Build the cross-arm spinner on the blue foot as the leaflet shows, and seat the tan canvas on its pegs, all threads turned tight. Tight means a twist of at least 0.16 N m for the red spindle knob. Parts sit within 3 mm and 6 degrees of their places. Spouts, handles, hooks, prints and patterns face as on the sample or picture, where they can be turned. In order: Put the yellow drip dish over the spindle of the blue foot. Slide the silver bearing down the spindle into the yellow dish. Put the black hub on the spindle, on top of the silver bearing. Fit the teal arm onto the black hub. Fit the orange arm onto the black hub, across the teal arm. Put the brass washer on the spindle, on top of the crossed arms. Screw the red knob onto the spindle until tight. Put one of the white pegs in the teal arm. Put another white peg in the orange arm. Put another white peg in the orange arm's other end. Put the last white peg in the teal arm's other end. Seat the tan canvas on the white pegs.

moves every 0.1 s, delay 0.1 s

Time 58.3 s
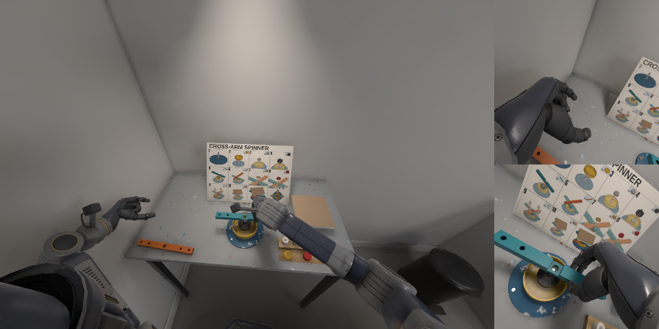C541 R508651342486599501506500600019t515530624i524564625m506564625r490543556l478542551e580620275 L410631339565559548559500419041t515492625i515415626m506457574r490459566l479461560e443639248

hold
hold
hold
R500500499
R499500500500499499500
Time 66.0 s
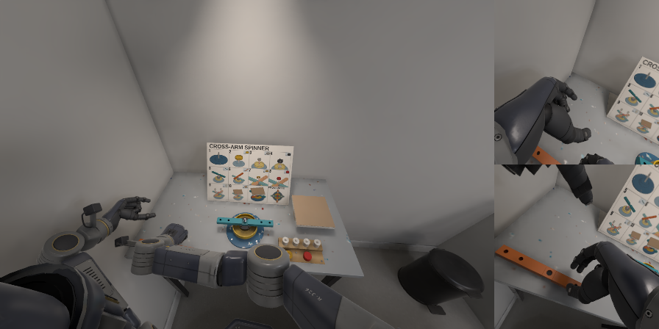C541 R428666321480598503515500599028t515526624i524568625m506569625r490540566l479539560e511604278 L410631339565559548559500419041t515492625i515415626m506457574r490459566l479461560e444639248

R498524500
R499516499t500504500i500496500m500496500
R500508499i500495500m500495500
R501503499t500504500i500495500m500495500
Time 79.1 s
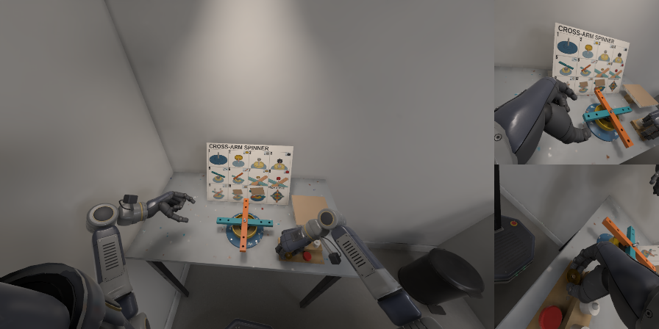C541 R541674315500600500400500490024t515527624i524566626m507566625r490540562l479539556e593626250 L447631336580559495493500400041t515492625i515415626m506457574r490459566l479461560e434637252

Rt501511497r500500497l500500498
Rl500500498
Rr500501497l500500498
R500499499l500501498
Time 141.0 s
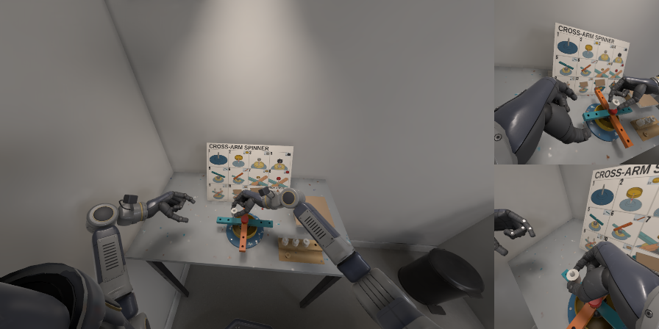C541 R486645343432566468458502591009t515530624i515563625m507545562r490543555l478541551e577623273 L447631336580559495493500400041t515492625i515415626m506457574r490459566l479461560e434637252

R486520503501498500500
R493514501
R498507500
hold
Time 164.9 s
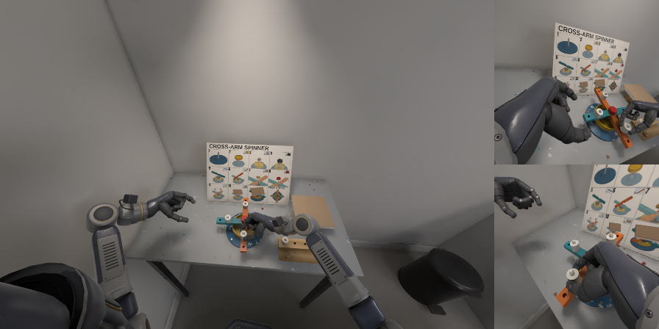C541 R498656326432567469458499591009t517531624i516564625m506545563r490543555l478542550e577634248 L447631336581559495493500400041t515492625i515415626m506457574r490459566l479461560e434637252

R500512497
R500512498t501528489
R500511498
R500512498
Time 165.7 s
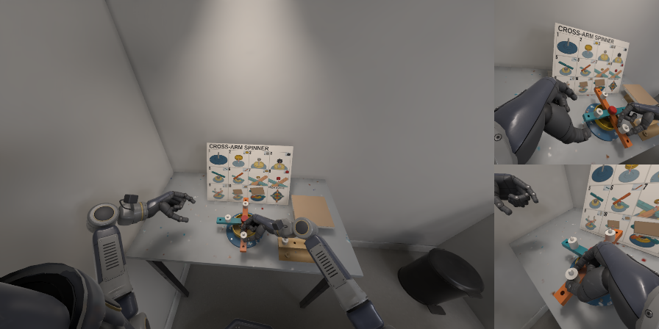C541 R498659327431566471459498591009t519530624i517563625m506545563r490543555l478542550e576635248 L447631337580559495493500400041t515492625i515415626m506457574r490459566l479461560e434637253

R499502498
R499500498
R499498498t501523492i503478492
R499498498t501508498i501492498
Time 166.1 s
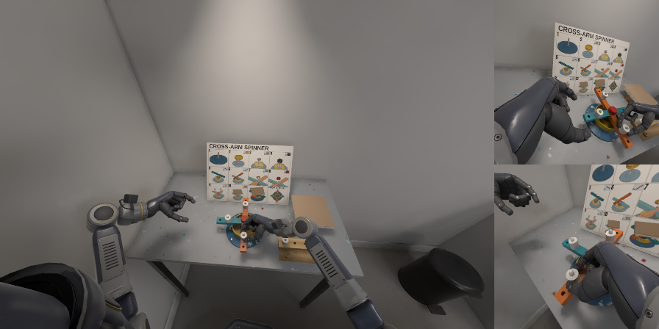C541 R498658326432567470459499591009t517530624i517563625m506545563r490543555l478542550e577634247 L447631337580559495493500400041t515492625i515415626m506457574r490459566l479461560e434637252

R500498498t501499500i500501500
Rt501498500i499501500
Rt501497500i500502500
hold
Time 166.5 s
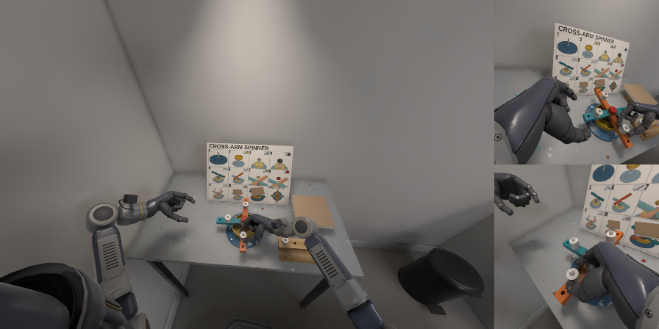C541 R498658326432567470459500591013t518528624i516567625m506545563r490543555l478542550e577634247 L447631336581559495493500400041t515492625i515415626m506457574r490459566l479461560e434637252

Rt500498500
Ri500500499
hold
R502494500
R504486501e507496505
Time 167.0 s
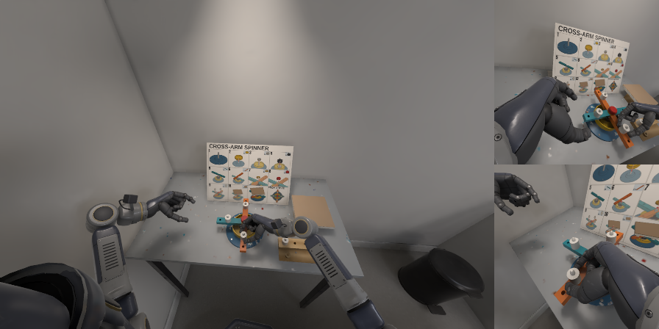C541 R498657326432567470459500591015t518526624i517567625m506545563r490543555l478542550e577634248 L447631336581559495493500400041t515492625i515415626m506457574r490459566l479461560e434637252

R515483501500502500500t500498500m500500501r500499501l500500501e507498498
R530485500500505501500t498499500i499500501m500499505r500498504l500498504e504502487
R541489499500508501500t498499500i499501501m500498507l501497504
R547494499499509501500m500498508r500498506l501499503
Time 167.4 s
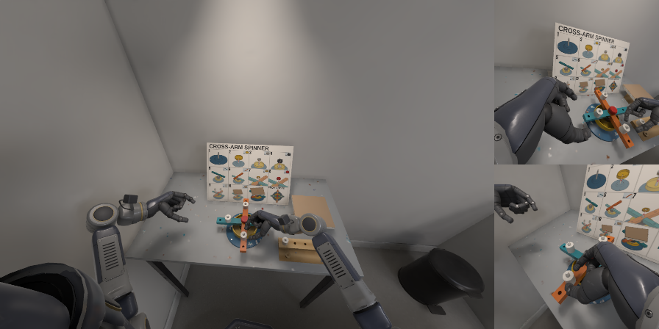C541 R507651326430567474464499593016t517525624i516568625m506544566r490542558l478541553e578635242 L447631336581559495493500400041t515492625i515415626m506457574r490459566l479461560e434637252

R549498499499509501500i499501500m500500502r500499504l500500502
R548501499499508500500t499500500m500500502r500500504l500500502
R547505499500508500500m500500502r500500502
R546510499500508500500m500500502r500500502l500500502e496501488
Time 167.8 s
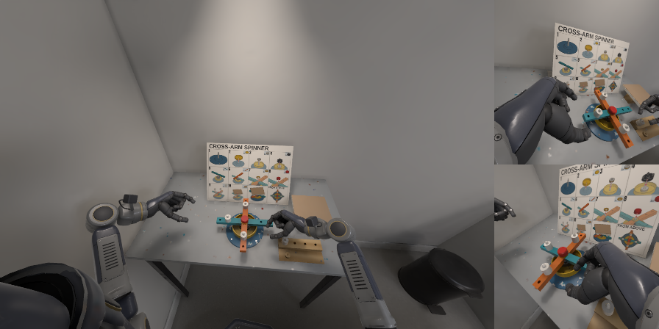C541 R528650327427566483478500597016t516525624i515569625m506543571r490541563l478540556e574637234 L447631336581559495493500400041t515492625i515415626m506457574r490459566l479461560e434637252

R541513499499508500500m500500502r500500502e499500491
R534513499499506500500m500500502r500500502l501500502
R525511499500504500500
R516508499500503500500m500501501
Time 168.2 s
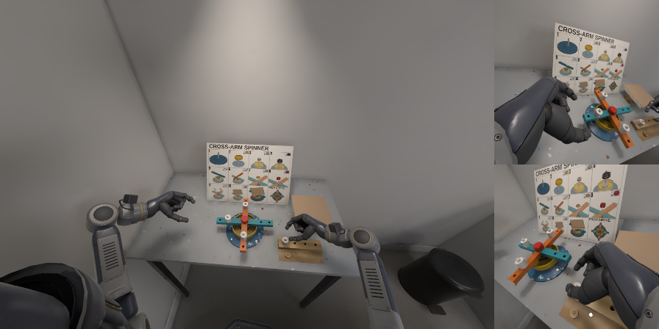C541 R545656327425565491488501599016t515525624i515569625m507543573r490541566l478540558e573637231 L447631336580559495493500400041t515492625i515415626m506457574r490459566l479461560e434637252

R508504499l500500501
R503501499
hold
hold
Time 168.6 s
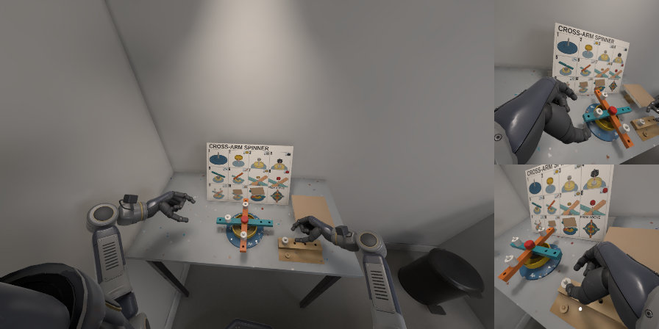C541 R548658327425565492490501600017t515525624i515569625m507544574r490541566l478540559e573637231 L447631336580559495493500400041t515492625i515415626m506457574r490459566l479461560e434637252

hold
hold
hold
R499499499
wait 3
R495507499
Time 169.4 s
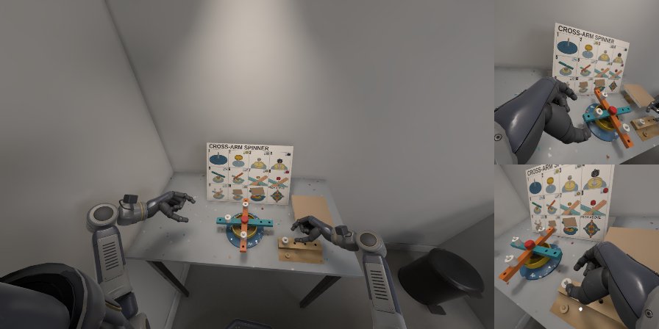C541 R548658327425565492490501599017t515525624i515569625m507544574r490541566l478540559e573637231 L447631336580559495493500400041t515492625i515415626m506457574r490459566l479461560e434637252

R490514498
R486520498
R485523498
R488520498
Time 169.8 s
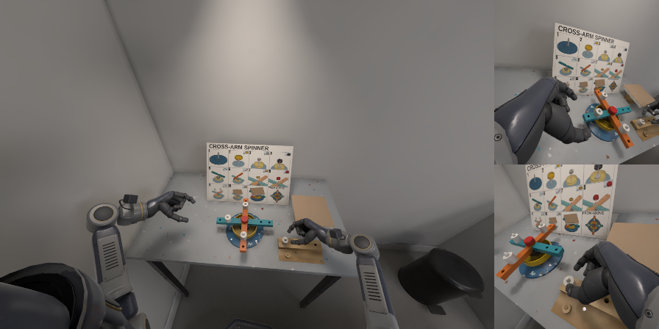C541 R543665327425565492490501599017t515525624i515569625m507544574r490541566l478540559e568638230 L447631336580559495493500400041t515492625i515415626m506457574r490459566l479461560e434637252

R493514498t500503500i500496500
R497507498t500504500i500495500
R500503498i500495500
R501500499t499503500i500494500
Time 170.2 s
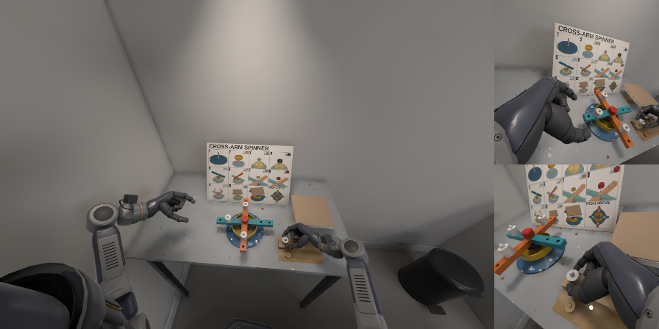C541 R540670327425565492490501599012t516527624i515566626m507544574r490541566l478540559e566639230 L447631336580559495493500400041t515492625i515415626m506457574r490459566l479461560e434637252

Rt500504499i501494498
Rt501516495i503483494m500500497r500500497l501500498
Rt503527490i505474489
R500499499t503530488i505473488m500500497r500500497l501500497
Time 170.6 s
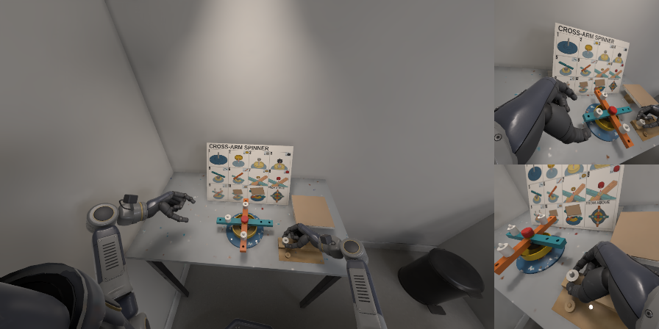C541 R540670327425565492490501599010t515528624i516563625m507544573r490541565l479540558e566639230 L447631336580559495493500400041t515492625i515415626m506457574r490459566l479461560e434637252

R500493499i505472488m500500497r500500497
R499485500m500500497r500500497l500500498
R495478503500499500500m500500497r500500497l500500498
R490472506500498499500t503528489i504471487m500500497r500500497l500500498
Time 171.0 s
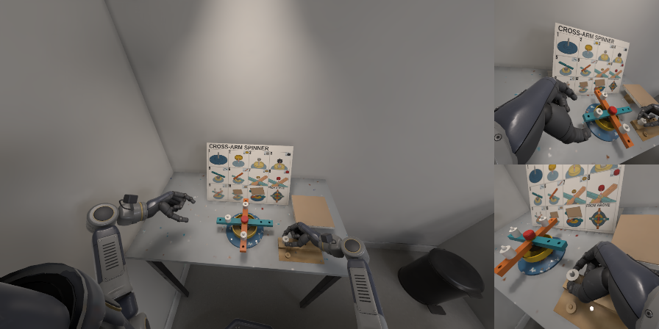C541 R540666327425565492490501599009t515530623i517563625m507544569r490540561l479540555e567638230 L447631336580559495493500400041t515492625i515415626m506457574r490459566l479461560e434637252

R483467510500496500500e529494514
R477467515500495500500t504528489m500500497r500501497l500501498
R471477519500494500500
R466488522500494500500m500500497l500501498
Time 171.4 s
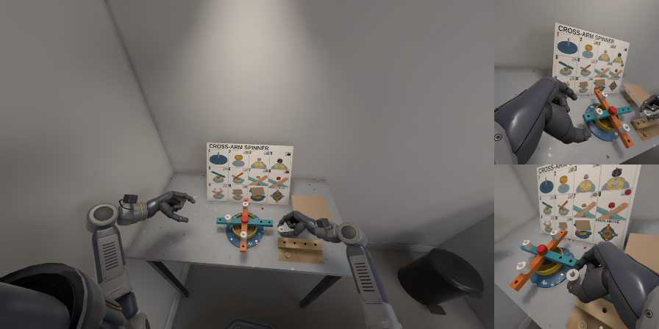C541 R531652333426566487483501599009t515530624i516563625m507544565r490541558l479540553e580634240 L447631337580559495493500400041t515492625i515415626m506457574r490459566l479461560e434637252

R468496521500494500500
R473501518500495500500m500501498r499501499l500501499
R481503512500497500500
R488502507501498501500
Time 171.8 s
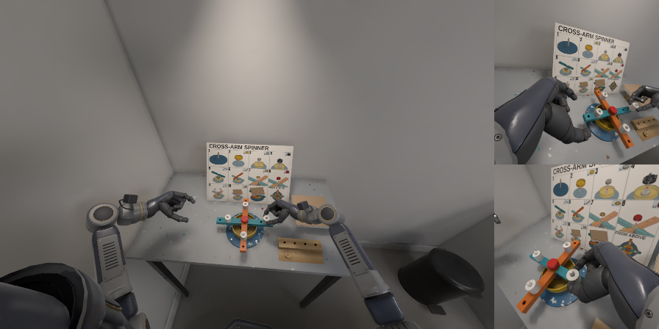C541 R518651341428566479474502597009t515530624i516563625m507545563r490542556l478541551e584630253 L447631336580559495493500400041t515492625i515415626m506457574r490459566l479461560e434637252

R494501503
hold
hold
hold
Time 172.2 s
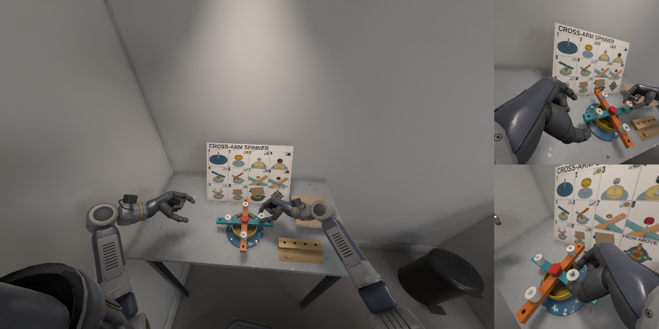C541 R516652343428566479473501596009t515530624i516563625m507545562r490542556l478542551e584629255 L447631336580559495493500400041t515492625i515415626m506457574r490459566l479461560e434637252

hold
Rt505528489r500501499
R501499498
R501500498
hold
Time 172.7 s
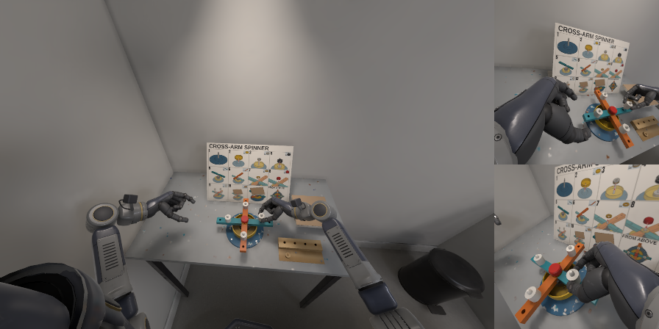C541 R516652343428566479473501596009t517530624i516563625m507545562r490543556l478542551e584630254 L447631336581559495493500400041t515492625i515415626m506457574r490459566l479461560e434637252

hold
hold
R501500499501500500500
R501501498503500499500
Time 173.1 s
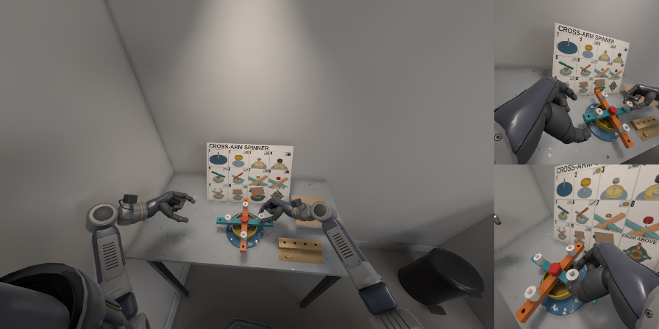C541 R516652343428566479473501596009t517530624i516563625m507545562r490543556l478542551e584630254 L447631336580559495493500400041t515492625i515415626m506457574r490459566l479461560e434637252

R501502498
R500502499
R500503499
R500503499
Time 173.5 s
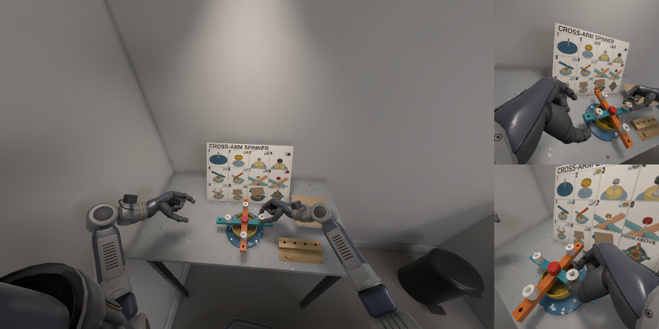C541 R516653343428567481473499596009t517530624i516563625m507545562r490543556l478542551e583630253 L447631336580559495493500400041t515492625i515415626m506457574r490459566l479461560e434637252

R500504499
R500504499
R501504499
R500504499
